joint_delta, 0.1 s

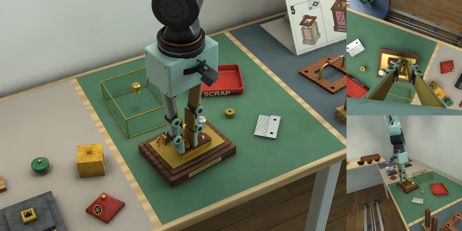R joints 36 43 113 0 24 -138, 600 -418 83, 0 0 -100, 98 20 0, 22. Torso joints 164. Camera 942 328 862, -30 -69 -66, -91 42 -4

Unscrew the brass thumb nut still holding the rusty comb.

R500499504497492393510
